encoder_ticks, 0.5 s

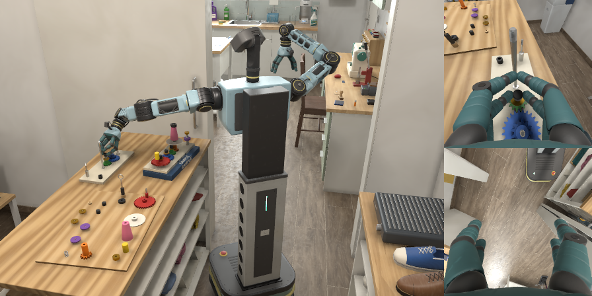R joints 138 67 -104 102 -64 116 129, 392 -329 397, 0 0 -100, 0 100 0, 112, tips 19 -66 131, 19 66 131, -19 66 131, -19 -66 131. L joints 44 80 -64 68 -132 104 40, 265 710 97, -62 53 -58, 65 76 0, 0, tips 19 5 131, 19 -8 131, -19 -15 131, -19 15 131. Torso joints 752. Base. Camera -1632 689 979, 86 -27 -43, -31 -95 -1
3617,2809,869,3206,1314,3366,3510,112,19,-66,131,19,66,131,-19,66,131,-19,-66,131,2545,2954,1319,2827,542,3230,2497,0,19,5,131,19,-8,131,-19,-15,131,-19,15,131,752,0,0,2048

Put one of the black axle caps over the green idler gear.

3617,2809,869,3206,1314,3366,3511,112,19,-66,131,19,66,131,-19,66,131,-19,-66,131,2535,2939,1314,2807,541,3212,2505,0,19,3,130,19,-5,130,-19,-10,129,-19,10,129,752,0,0,2048
